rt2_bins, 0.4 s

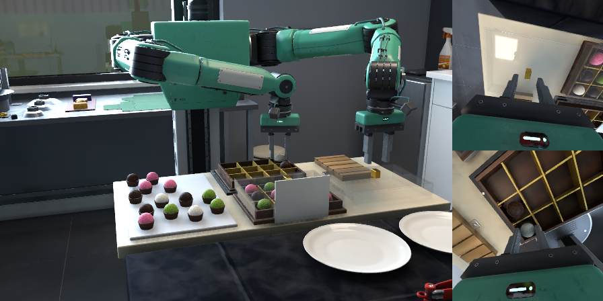R 450 174 811, 0 0 -100, -30 -96 0, 32. L 681 359 854, 0 0 -100, 5 -100 1, 40. Base. Camera 1707 -236 1205, -94 19 -28, 20 98 -2

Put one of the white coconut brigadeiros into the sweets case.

0 128 128 124 128 128 128 186 128 128 128 128 128 128 162 128 128 128
